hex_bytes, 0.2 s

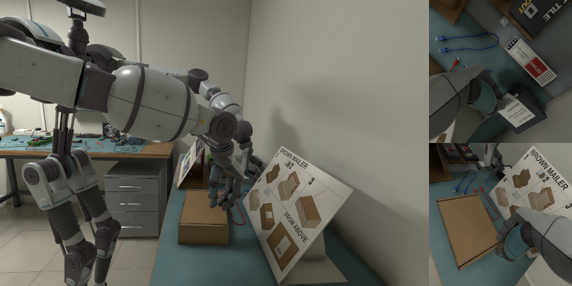R 29 321 589, -26 96 -14, 76 29 58, 13, tips 21 41 153, 30 75 154, 6 75 155. L 264 382 968, 84 51 -18, 53 -85 5, 0, tips 21 -48 153, 25 -64 155, 9 -54 89. Base. Camera 468, 1 23 97, 100 -5 0

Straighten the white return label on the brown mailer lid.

800800800800800800E238008008008008008008008008007EE84B7D3800800800FFF8008008008008008008008077D9800800800
